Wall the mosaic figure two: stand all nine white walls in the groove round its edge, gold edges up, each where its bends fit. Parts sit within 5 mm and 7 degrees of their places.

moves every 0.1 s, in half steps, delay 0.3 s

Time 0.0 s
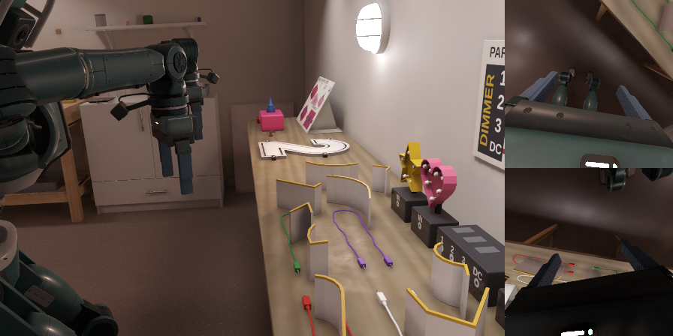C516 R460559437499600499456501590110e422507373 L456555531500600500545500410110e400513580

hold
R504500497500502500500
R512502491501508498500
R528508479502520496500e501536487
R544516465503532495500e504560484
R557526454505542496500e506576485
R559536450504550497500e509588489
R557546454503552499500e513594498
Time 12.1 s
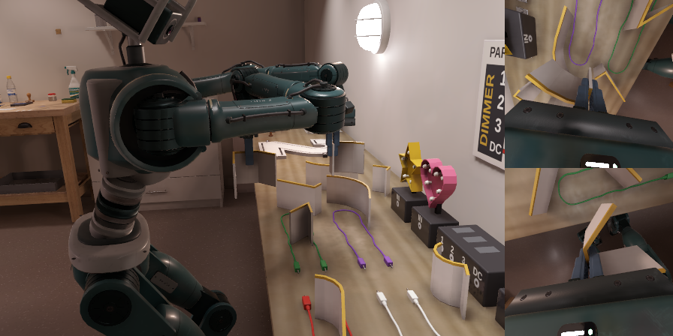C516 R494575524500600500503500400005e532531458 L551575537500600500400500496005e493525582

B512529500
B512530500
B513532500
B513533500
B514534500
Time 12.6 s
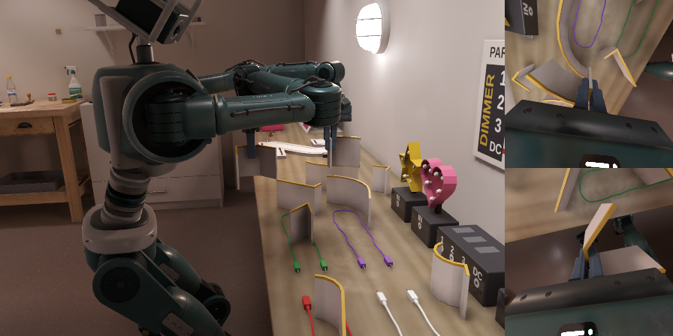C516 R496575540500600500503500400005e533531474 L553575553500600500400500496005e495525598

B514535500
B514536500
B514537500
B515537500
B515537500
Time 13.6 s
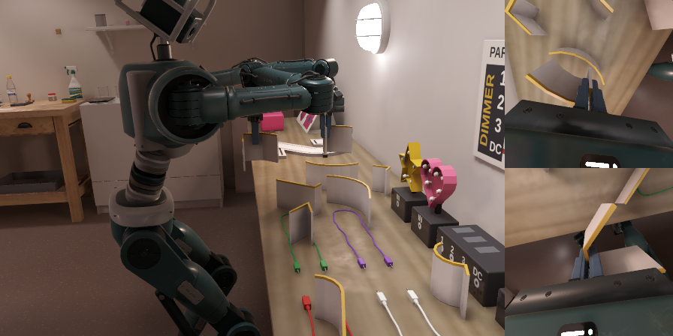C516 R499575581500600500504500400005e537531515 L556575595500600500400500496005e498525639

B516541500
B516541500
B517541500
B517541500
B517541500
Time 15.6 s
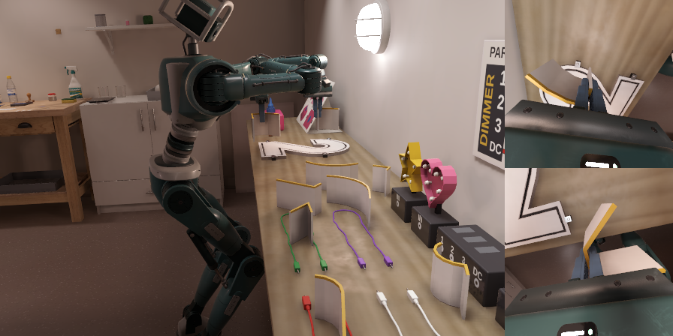C516 R507575676500600500504500400005e545531609 L564575689500600500400500496005e506525733

B514534500
B513532500
B512531500
B512530500
B512530500
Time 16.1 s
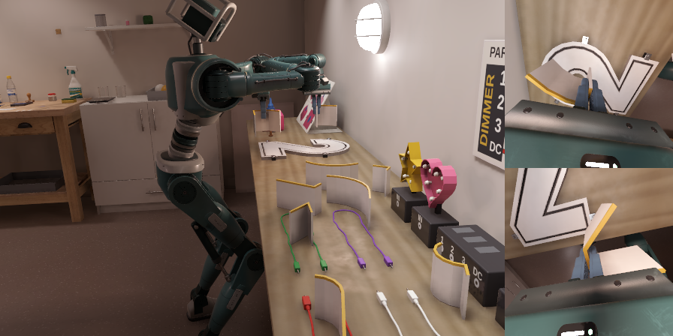C516 R509575696500600500504500400005e547531630 L566575709500600500400500496005e508525754

B512529500
B511527500
B510525500
B509524500
B509523500
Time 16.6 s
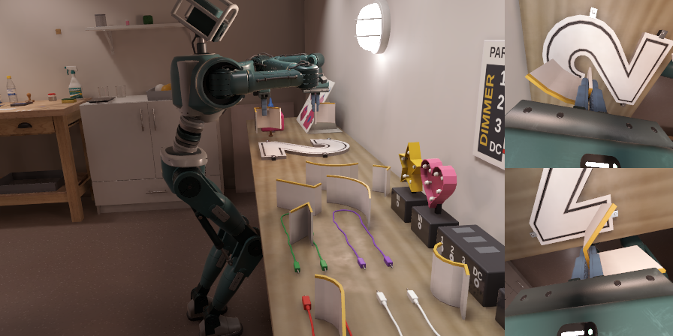C516 R510575713500600500504500400005e548531647 L567575726500600500400500496005e509525771

B509522500
B508520500
B507519500
B507517500
B507515500
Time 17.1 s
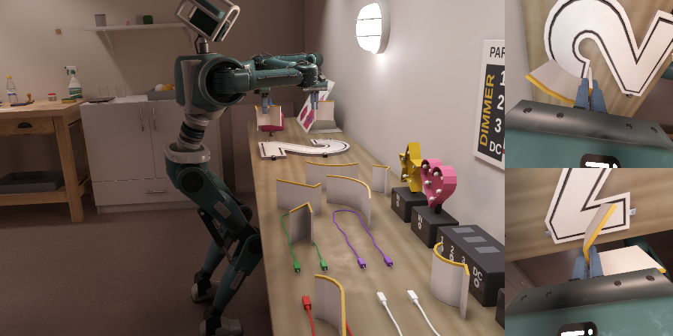C516 R512575726500600500503500400005e549531661 L569575740500600500400500496005e511525785

B506514500
B505513500
B504511500
B504509500
B503508500
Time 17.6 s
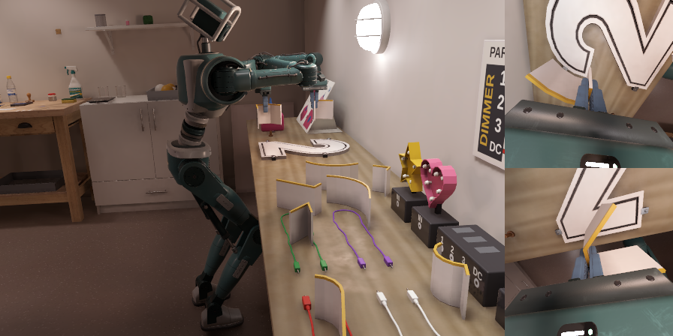C516 R512575736500600500503500400005e550531671 L569575749500600500400500496005e511525795

B502506500
B502504500
B501503500
hold
hold
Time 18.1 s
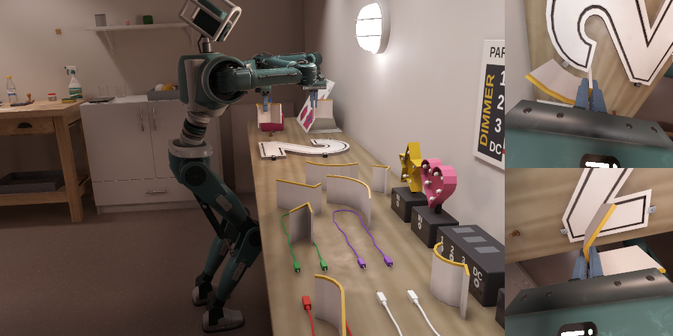C516 R513575740500600500504500400005e550531676 L570575754500600500400500496005e512525800

hold
hold
hold
hold
L504518497
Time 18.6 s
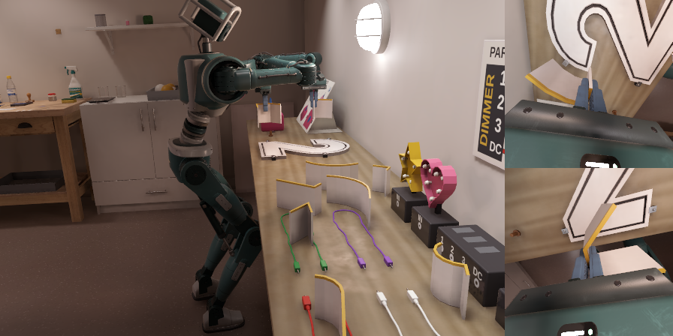C516 R513575741500600500504500400005e550531677 L570575754500600500400500496005e512525801

L506538497501500498500
L505560498
L502570501
L500580500
L500582500
L500568500e499530497
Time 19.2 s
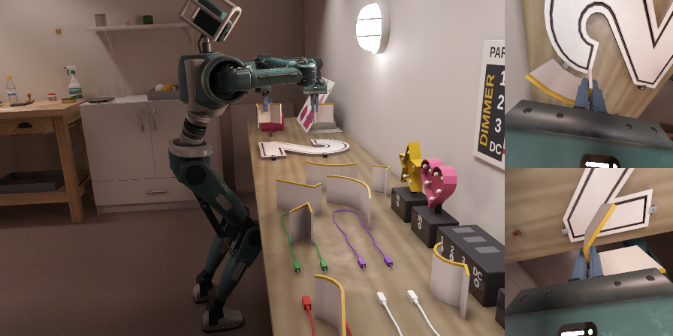C516 R513575741500600500503500400005e550531677 L571583754500600500400500496005e512529800

L500544500e498516499
L500526500e497510501
L500520500
L500516500
L500516500
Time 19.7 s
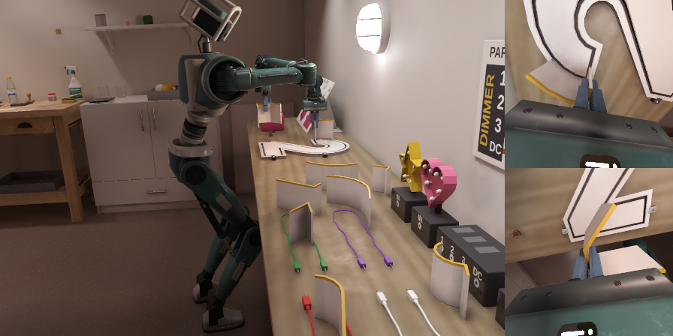C516 R513575741500600500503500400005e550531677 L571601754500600500400500496005e512538800

L500510500
hold
hold
L500504500500500500511
hold
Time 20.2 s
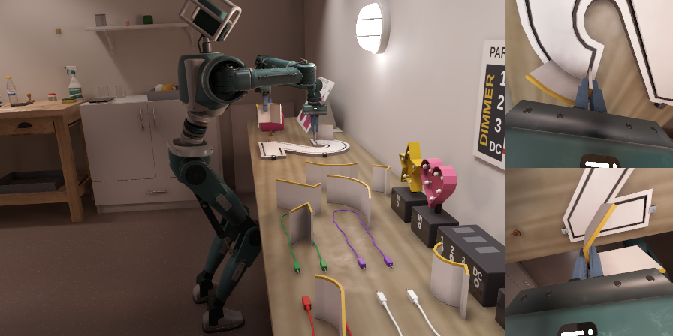C516 R513575741500600500504500400005e550531677 L571605754500600500400500496005e512540799

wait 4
L500500500
hold
L500488500
L500470500
L500444500
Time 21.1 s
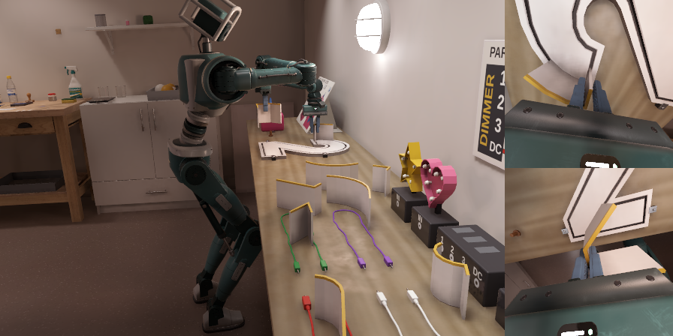C516 R513575741500600500503500400005e550531677 L571605754500600500400500496016e512541799

L501422503
L506420515500488500500
L511436534499472502500
R503502511 L518460558499456502500e489474519
R508504527 L525480582500446500500e489484524
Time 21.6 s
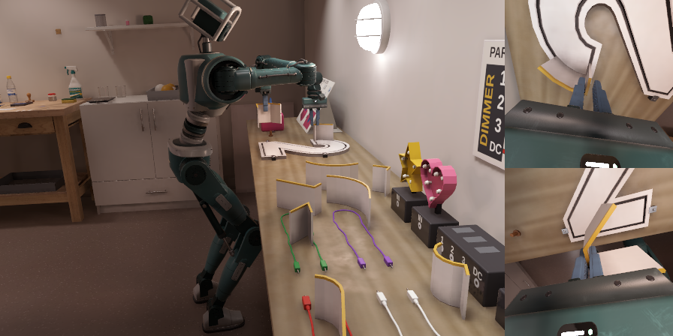C516 R513575741500600500504500400005e550531677 L571594754501600500400501496016e512535801

R513508546498500499500 L529500589500444500500e487498523
R520512563 L528518586500444500500e490510518
R520518563499502497500 L521530566502454501500e495512509
R514524544 L511538538502470501500
R509522525 L506530515501486498500
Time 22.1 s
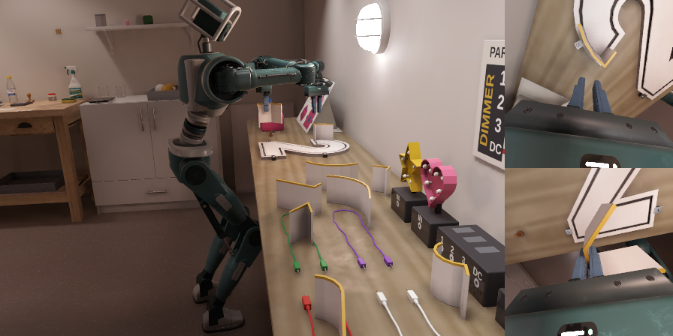C516 R514576746500600499503499400005e549531681 L576585771500600500410500457016e510530806

R503518511 L503514504501496498500
R499530502
R500556500
R501576498
R501578498
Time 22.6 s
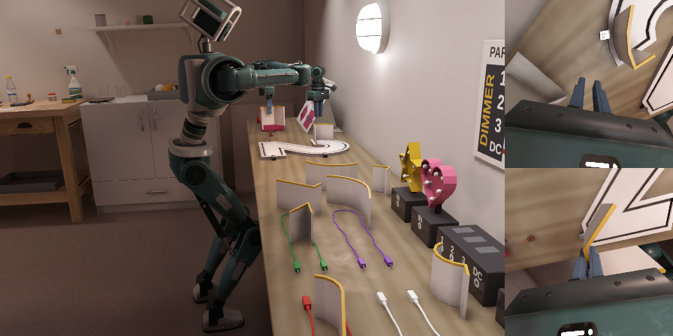C516 R517582757501600499503499400005e547533689 L579592780500600500423500436016e509534807

R500566500
R500544500
R500528500
R500518500
R500516500 L500502500
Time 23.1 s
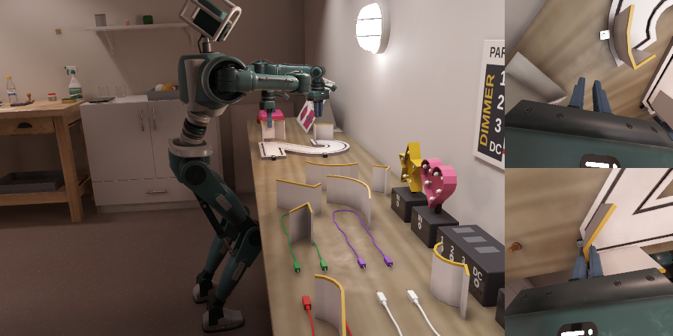C516 R518599757501600499502499400005e546542688 L579592780500600500423500436016e509534807

R500516500
R500512500
R500506500
hold
L500500500
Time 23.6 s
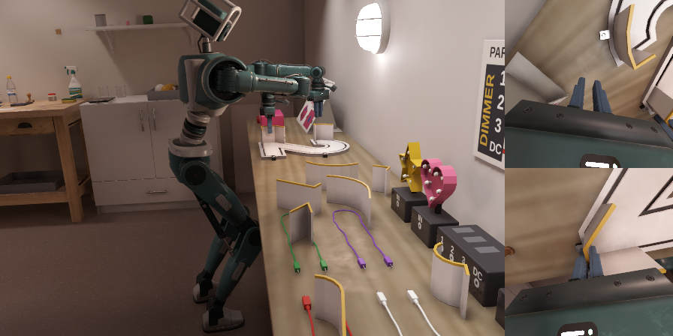C516 R517605757501600499502499400005e546545688 L579592780500600500423500436016e509534807

hold
R501502498500500500511
hold
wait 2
R500488500
R500468500
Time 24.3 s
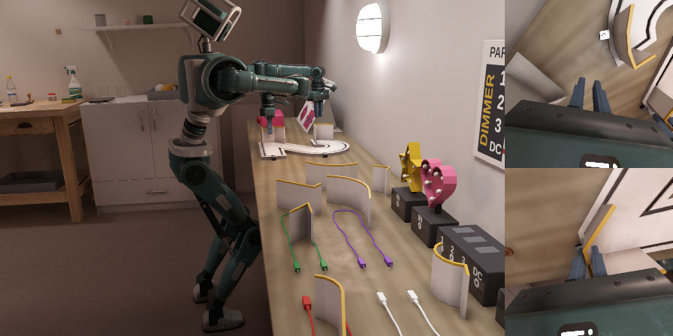C516 R518606757501600499502499400016e546545688 L579592780500600500423500436016e509534807

R500440500
R501416498
R513412477
R526432444499502502500
R538458414499506502500
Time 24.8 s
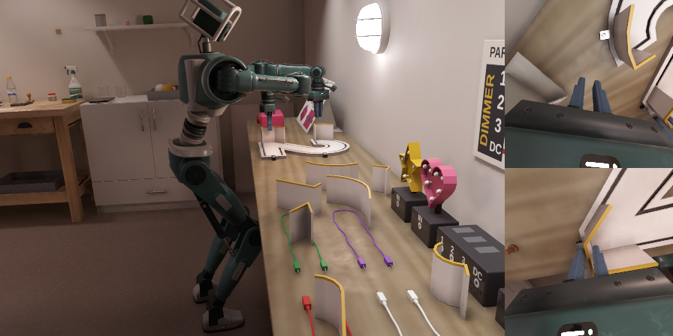C516 R517599756501600499502499400016e546542688 L579592780500600500423500436016e509534807

R547480394500508500500
R552492385500510500500
R550498384499510502500
R547502382499510502500
R546502379498510499500
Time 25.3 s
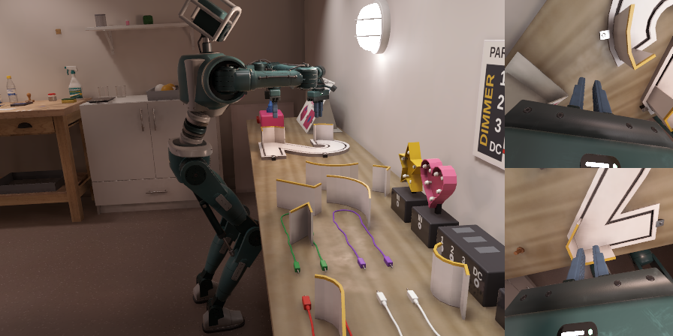C516 R525583740501600499499499400016e552534670 L579592780500600500423500436016e509534807

R544500378498510499500
R541500381499510502500
R540502378499510502500
R536502376498512499500
R534500377498512499500
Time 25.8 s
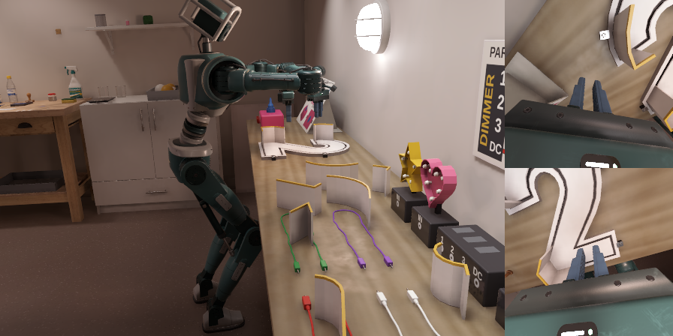C516 R538583708501600499489500401016e548535634 L579592780500600500423500436016e509534807

R532498376500510500500
R529500377500510500500
R526500375498510499500
R524500374498510499500
R521500375497512501500
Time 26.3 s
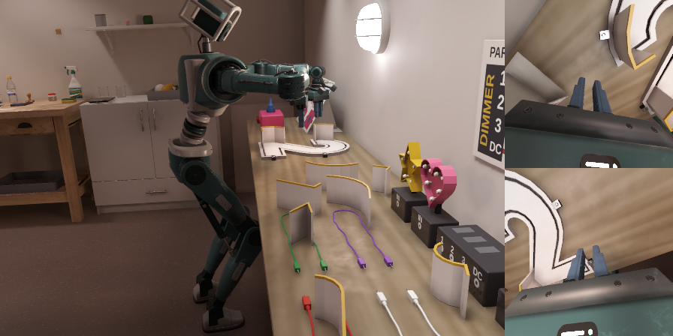C516 R547583675500600500480500402016e528534602 L579592780500600500423500436016e509534807

R518500373497512501500
R515500373500510500500
R513500373500510500500
R510500373498510499500e434496482
R508502374498510499500e445502488
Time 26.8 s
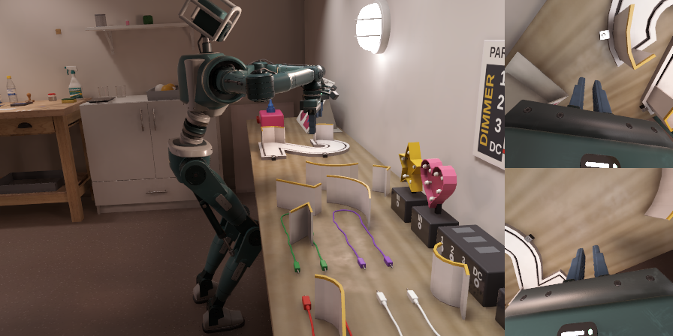C516 R553583641499600500470499405016e502532586 L579592780500600500423500436016e509534807

R505502375498510499500
R503512378498508499500
R502530389500506500500
R501542419500504500500
R502546455
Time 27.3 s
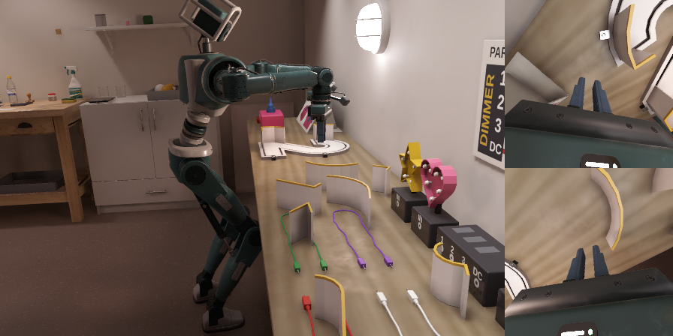C516 R555583607499600500461500408016e485530582 L579592780500600500423500436016e509534807

R501536485
R501518498
hold
hold
hold
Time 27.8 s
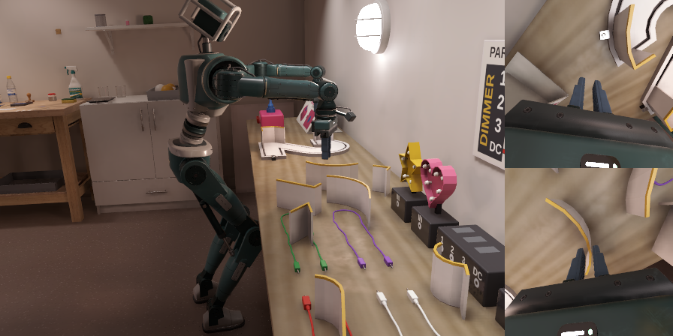C516 R556593588499600501458501409016e482529582 L579592780500600500423500436016e509534807

R499514502
R498530504499500502500
R498544504
R499550502e507508499
R500546500
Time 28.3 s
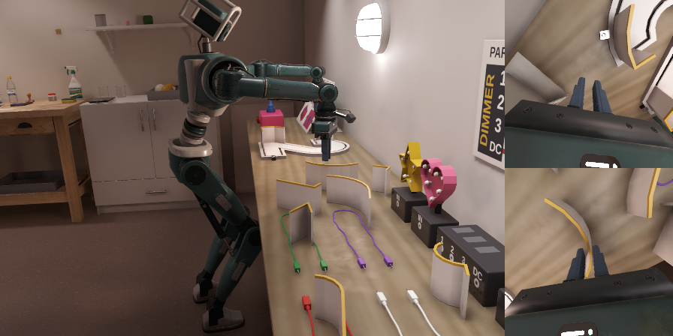C516 R555594589500600501458500409016e482529582 L579592780500600500423500436016e509534807

R500534500
R500518500
hold
hold
R498498499498500499491
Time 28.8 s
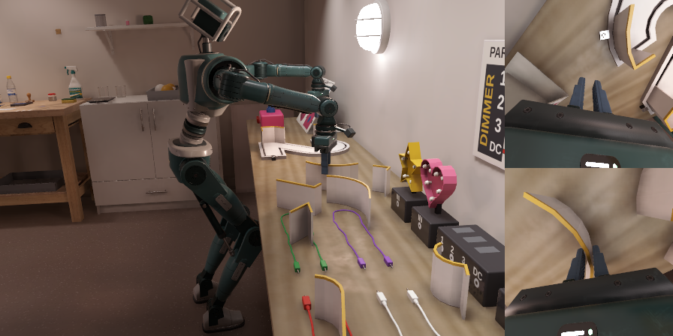C516 R555606589499600500458500409016e484530582 L579592780500600500423500436016e509534807

hold
R500500500
hold
R502498501
R500486500
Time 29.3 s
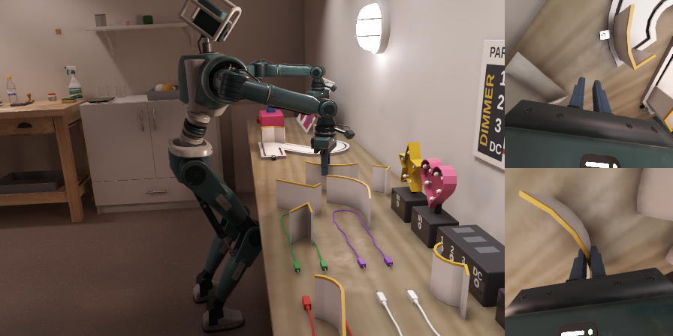C516 R555606589499600499458499409005e484530582 L579592780500600500423500436016e509534807

R500470500
R500452500
R501440503
R500446500
R500460500502500501500
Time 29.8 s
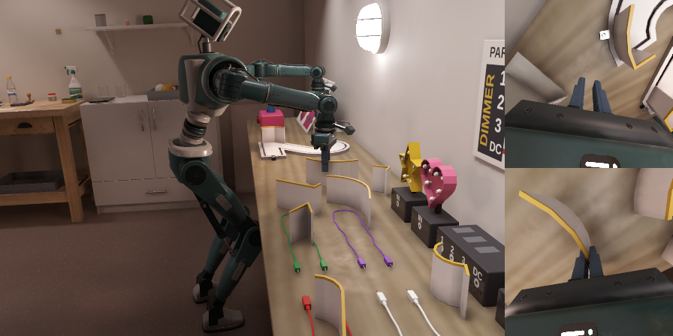C516 R555602589499600499458499409005e483530582 L579592780500600500423500436016e509534807

R500480500
hold
hold
R500480500
R502454501
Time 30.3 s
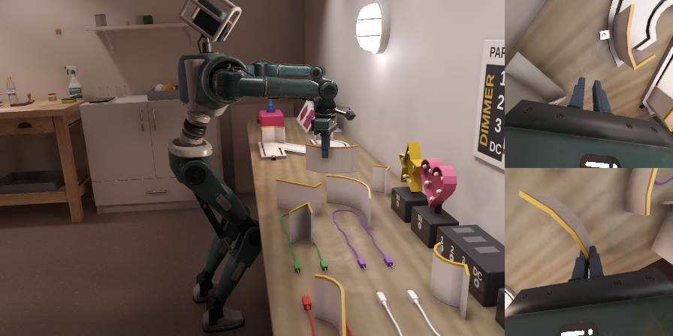C516 R555591589499600500458500409005e482529582 L579592780500600500423500436016e509534807

R501432507e498506499
R503426520500496500500
R507440554500488500500
R508464589500478500500
R511482609500466500500
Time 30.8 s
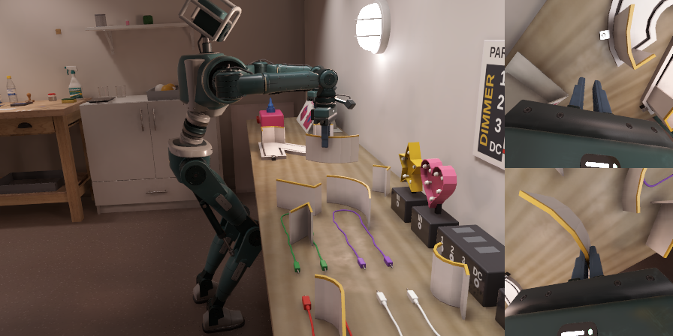C516 R555581590499600500458500409005e481529582 L579592780500600500423500436016e509534807

R513494617500456500500
R514500620500452500500
R516502621502450501500
R521500619502450501500
R524500618500450500500
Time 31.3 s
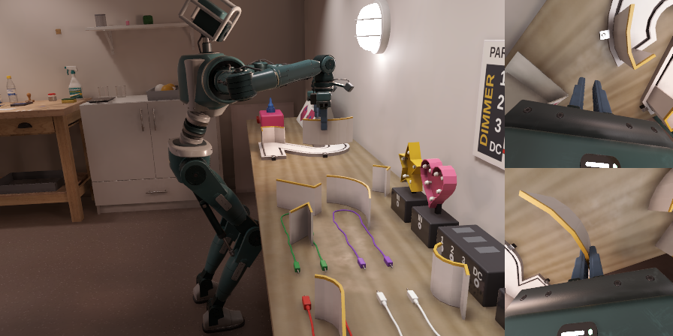C516 R558573616500600499486499401005e490530583 L579592780500600500423500436016e509534807

R528500616500450500500
R530500615502452501500e594502554 Le502500501
R534502612502452501500
R539500613500452500500
R540500613500452500500
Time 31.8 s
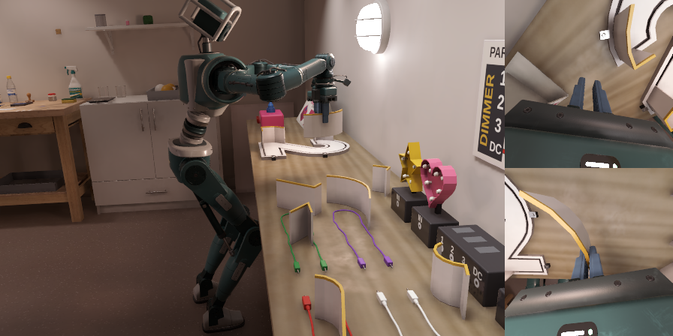C516 R564573647499600499533499406005e513532592 L579592780500600500423500436016e509534807

R544500611501452498500
R548500608501450498500
R550500608501450498500
R554500605501452498500
R558502605501452498500
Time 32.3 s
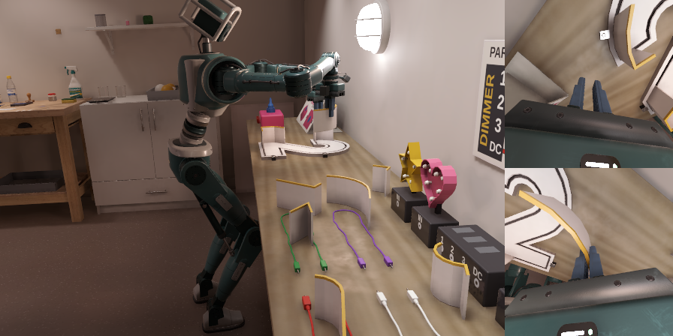C516 R575574678499600499571500430005e537533612 L579592780500600500423500436016e509534807

R562502603500450500500
R561502600500452500500
R563506596501460498500
R563514589501468498500
R546524566501480498500
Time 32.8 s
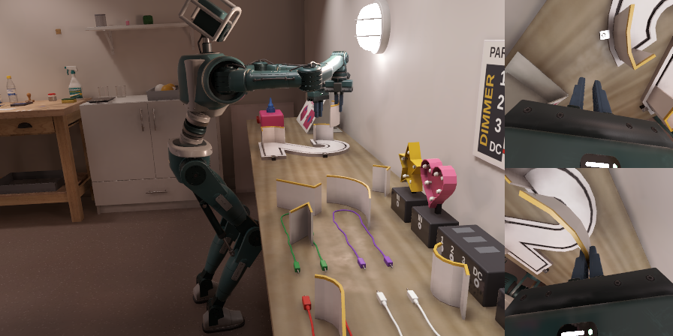C516 R590574706499600499595501469005e550532642 L579592780500600500423500436016e509534807

R529528539
R516520513501498498500
R505508503
hold
hold
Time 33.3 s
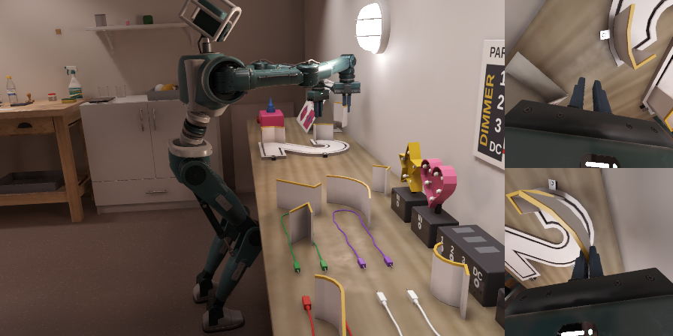C516 R602579724499600499599501489005e552531669 L579592780500600500423500436016e509534807

R498516499
R498536499501500498500
R497558501
R496574503
R496576503
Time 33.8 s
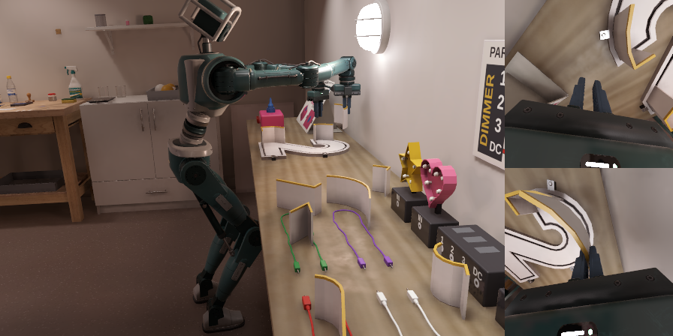C516 R602582725499600499599501490005e552532670 L579592780500600500423500436016e509534807

R499568502
R499548502
R499530502
R500520500
R500516500
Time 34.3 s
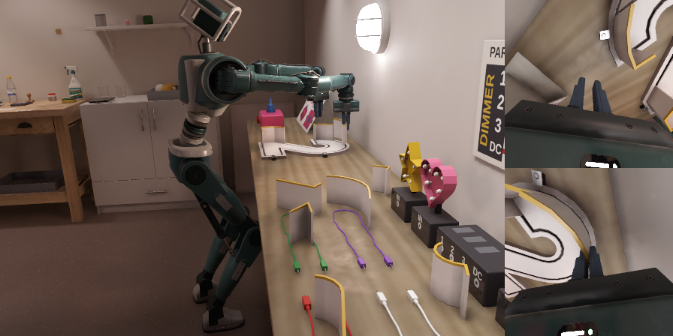C516 R601600725500600499599500490005e551541669 L579592780500600500423500436016e509534807

R500516500
R500514500
R500508500
R500504500
hold
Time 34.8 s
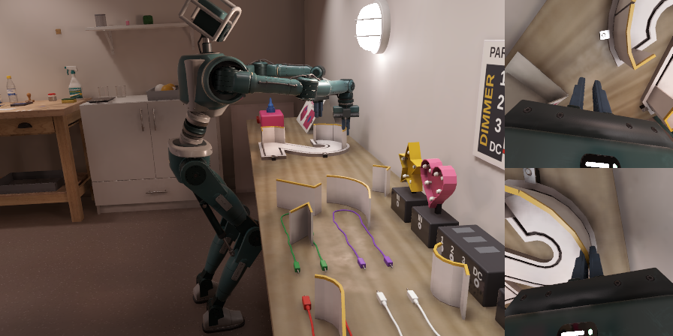C516 R601605725500600500599500490005e551544670 L579592780500600500423500436016e509534807

hold
R500504500500500500511
hold
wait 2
R500488500 L502494492
R500468500 L504486480
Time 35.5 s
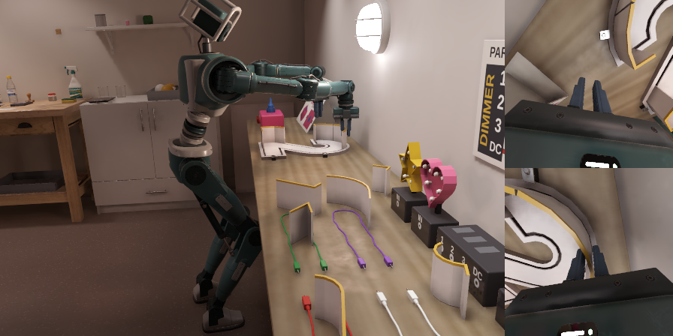C516 R601606725500600499599500490016e551545670 L579592780500600500423500436016e509534807

R499442497 L506488469
R497418496 L507504467
R493414480500498500500 L506514473
R480430450499494502500
R467454418499488502500
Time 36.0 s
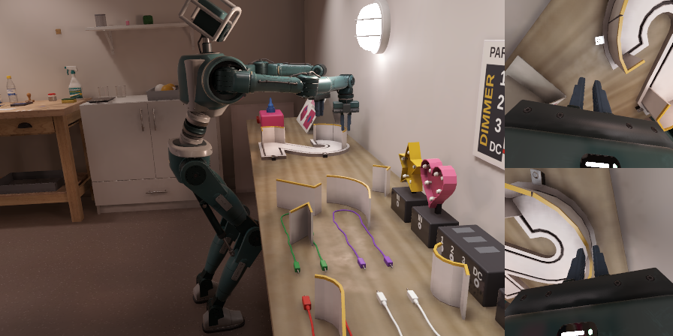C516 R601597725500600500599500490016e551542669 L580590775500600500423500436016e510533804

R458474397502484501500 L500500500
R458488386502482501500
R461494380499482502500
R469496378499482502500
R479498377499482502500
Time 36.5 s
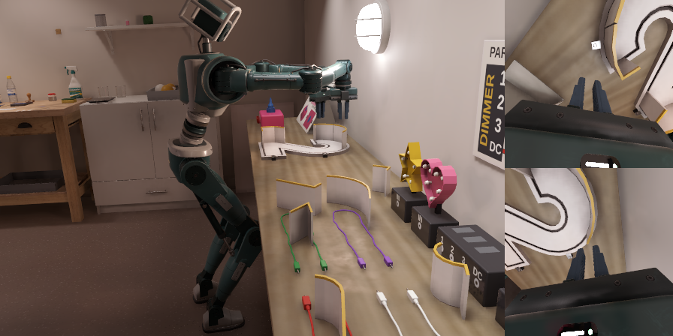C516 R594583706501600500600499499016e552535648 L581592773500600500423500436016e512534802

R493498375499482502500
R505496375499482502500
R516496376499482502500
R527496380499482502500
R535496382499482502500e473490467
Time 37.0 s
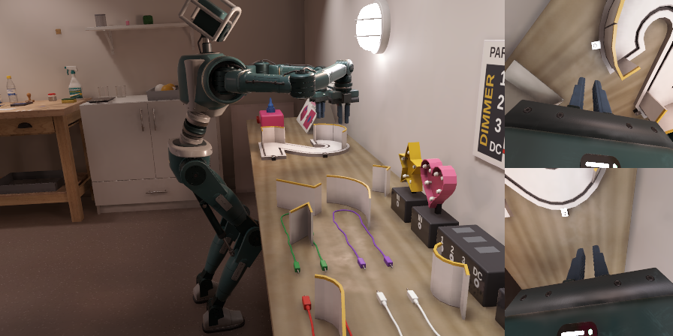C516 R588581673500600500599500516016e541535619 L581592773500600500423500436016e512534802

R538496386500484500500e480490475
R533496406498488499500e485490482
R524496431498494499500e492498493
R516496459e497496496
Re498498499
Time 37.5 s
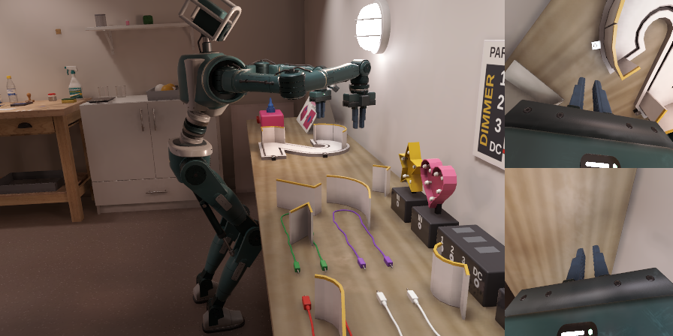C516 R596580642499600501595501531016e532534606 L581592773500600500423500436016e512534802

hold
hold
R500500500
hold
B500498499
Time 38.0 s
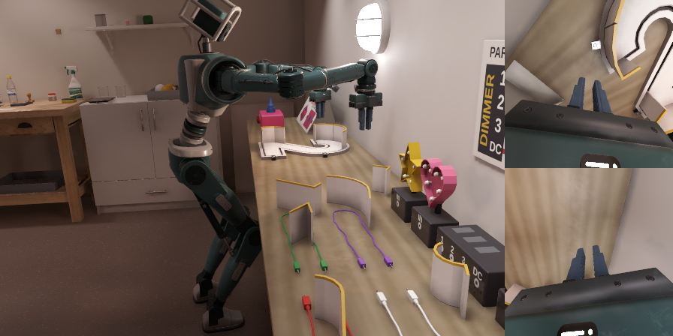C516 R599580634499600500595501533016e531533605 L581592773500600500423500436016e512534802

B499496498
B499493497
B499491496
B498489495
B498487494
B498485493
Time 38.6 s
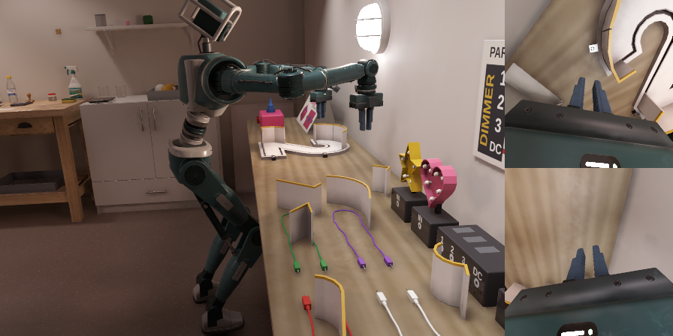C516 R599579631499600500595501532016e530533603 L581592770500600500423500437016e512534800

B497483492
B497481492
B497479491
B496477489
B496476488
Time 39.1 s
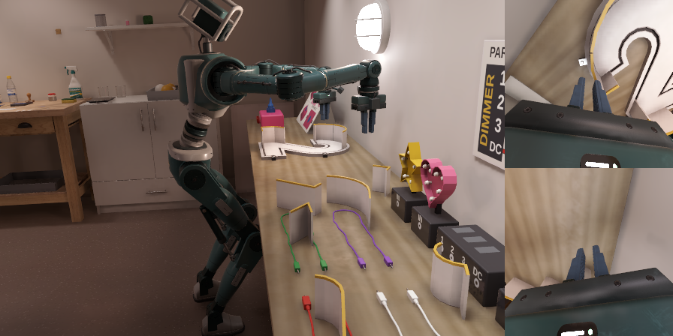C516 R598580619499600500596501530016e529533594 L584592759500600500421500439016e515534791

B496474488
B496472488
B495470487
B495469485
R500500500 B494468485
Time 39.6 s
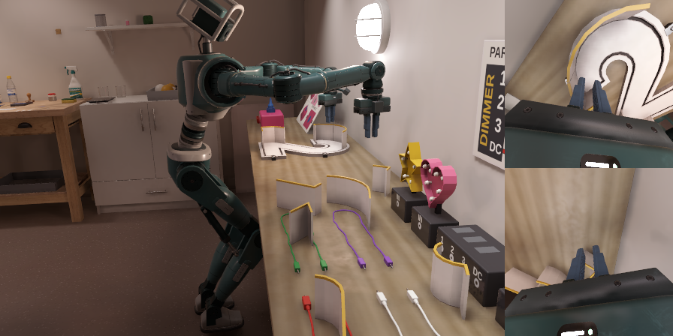C516 R595580600499600500597501526016e526533578 L587592740500600500418500442016e520534776

B494466485
B494465484
B494464483
B494463483
B494462483
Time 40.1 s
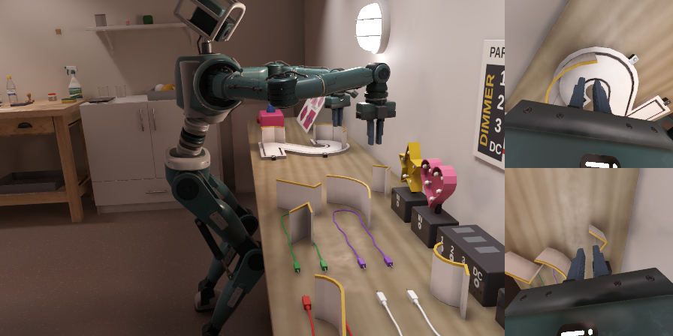C516 R591580574499600500598501520016e520533557 L591592714500600500415500447016e526534754

B494462482
B494461482
B493460482
B493460482
B493460481
